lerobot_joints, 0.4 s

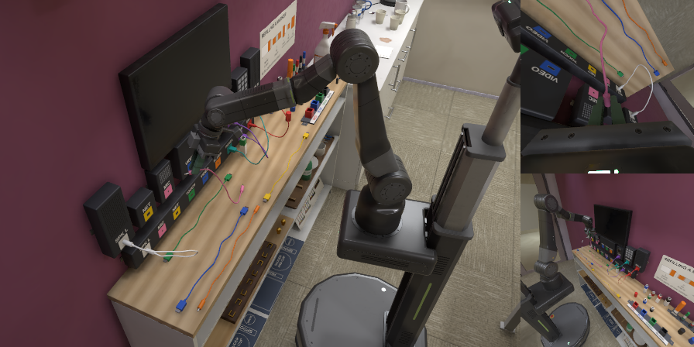R joints -17 29 78 11 51 -28, 623 138 280, 33 26 -91, -63 78 -1, 11. Torso joints 523. Base. Camera 202 1004 1113, 18 -72 -67, -97 -25 0
{"j1.pos": -16.7, "j2.pos": 28.6, "j3.pos": 77.6, "j4.pos": 11.4, "j5.pos": 51.0, "j6.pos": -27.7, "grip.pos": 10, "t1.pos": 523.0, "forward.pos": 0.0, "left.pos": 0.0, "turn_left.pos": 0.0}

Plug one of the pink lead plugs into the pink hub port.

{"j1.pos": -24.2, "j2.pos": 36.6, "j3.pos": 80.0, "j4.pos": 2.3, "j5.pos": 38.5, "j6.pos": -5.9, "grip.pos": 0, "t1.pos": 523.0, "forward.pos": 0.0, "left.pos": -0.2, "turn_left.pos": 0.0}
